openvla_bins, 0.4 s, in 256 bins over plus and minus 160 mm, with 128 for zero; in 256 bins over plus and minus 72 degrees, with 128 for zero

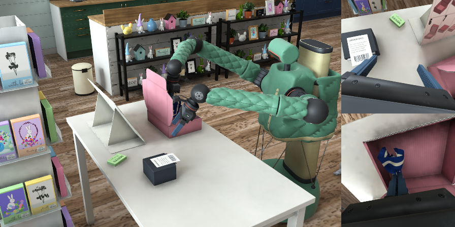R -6 -69 2108, -13 89 43, 48 44 -76, 2. L 18 65 1732, -55 74 37, 4 -43 90, 110. Base. Camera 954, -2 -91 -42

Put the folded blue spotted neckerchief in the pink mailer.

146 169 112 137 126 133 0 45 162 120 129 140 137 254 128 128 128
